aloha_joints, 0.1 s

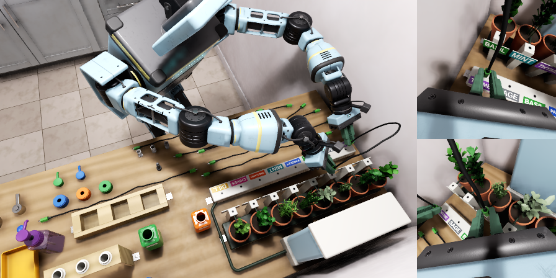R joints 129 -5 -104 44 82 -47 35, 765 64 1018, 68 25 -69, 37 -93 3, 13. L joints 119 39 -95 72 73 -41 25, 767 253 953, 70 -21 -68, -29 -96 -1, 13. Torso joints 383. Base. Camera 684 -471 1833, -31 36 -88, 73 68 2
[2.083, 0.676, -1.654, 1.253, 1.279, -0.724, 0.438, 0.12, 2.253, -0.087, -1.817, 0.762, 1.427, -0.823, 0.615, 0.12, 0.383, 0.000, 0.000, 0.000]

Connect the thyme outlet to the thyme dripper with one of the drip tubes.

[2.077, 0.664, -1.656, 1.242, 1.241, -0.713, 0.489, 0.00, 2.214, -0.160, -1.790, 0.600, 1.444, -0.799, 0.537, 0.00, 0.383, 0.000, 0.000, 0.000]
